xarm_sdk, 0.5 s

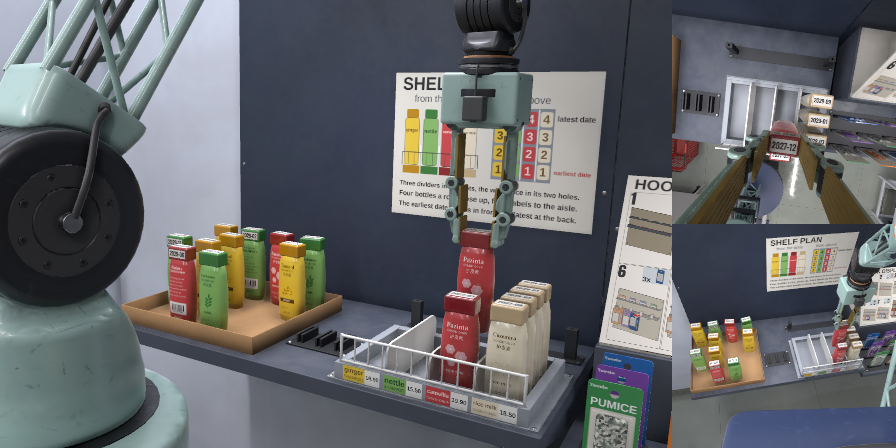R 694 -163 260, 0 0 -100, -1 -100 0, 48. Base. Camera -309 -500 453, 84 51 -18, 52 -86 2
arm.set_servo_cartesian([693.5, -163.0, 259.7, -180.0, 0.2, -0.4])
arm.set_gripper_position(234)
base.move(0.0, 0.0, 0.0)

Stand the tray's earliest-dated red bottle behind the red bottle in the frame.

arm.set_servo_cartesian([690.9, -161.1, 239.4, -180.1, 0.2, -0.4])
arm.set_gripper_position(204)
base.move(-0.1, 0.1, 0.0)
